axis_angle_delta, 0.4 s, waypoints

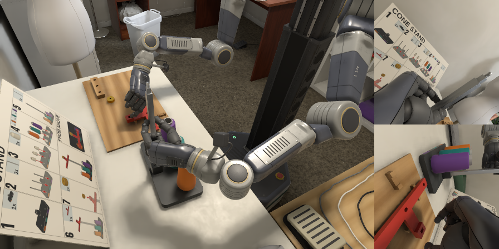R 596 -174 66, 63 -12 -76, 19 98 0, 24, tips 15 20 124, 15 74 125, 7 44 74, -10 40 66, -21 39 59. L 643 68 230, -25 -97 0, -97 25 0, 1, tips 17 -36 124, 16 -58 125, 7 -45 63, -10 -43 56, -22 -42 51. Base. Camera 843 442 663, -44 -53 -72, -79 61 3

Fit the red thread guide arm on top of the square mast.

right position: 0.1 0.1 -1.4; rotation: -0.47 0.88 0.00 0.1; gripper: 2.5; thumb: 0.0 0.0 0.0; index: 0.0 0.0 0.0; middle: 0.0 0.0 0.0; ring: -0.1 0.0 0.0; little: 0.0 0.0 0.0
left position: 0.0 0.0 -0.4; rotation: 0.71 0.70 0.08 0.4; gripper: 0.0; thumb: 0.0 -3.0 -1.4; index: 0.6 2.8 -1.5; middle: 0.0 0.0 0.0; ring: 0.0 0.1 0.0; little: 0.0 0.0 0.0
base: 0.0 0.0 0.0
